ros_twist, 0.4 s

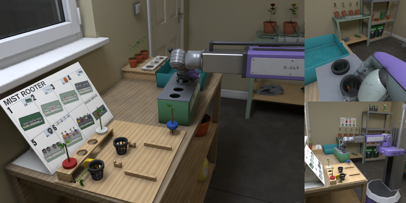R 687 -161 140, 48 -41 -77, -68 -73 -3, 24, tips 14 15 122, 15 75 123, 7 32 70, -8 28 64, -17 30 57. Camera 338 1007 616, 37 -82 -44, -92 -39 -5

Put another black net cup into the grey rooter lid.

twist: {linear: {x: 0.000, y: -0.001, z: 0.003}, angular: {x: 0.00, y: 0.00, z: 0.00}}
gripper: {position: 0.023}
thumb: {thumb_x: -0.005, thumb_y: -0.035, thumb_z: 0.005}
index: {index_x: -0.004, index_y: 0.034, index_z: 0.004}
middle: {middle_x: 0.000, middle_y: 0.000, middle_z: 0.000}
ring: {ring_x: 0.001, ring_y: 0.000, ring_z: 0.004}
little: {little_x: 0.000, little_y: 0.000, little_z: 0.000}
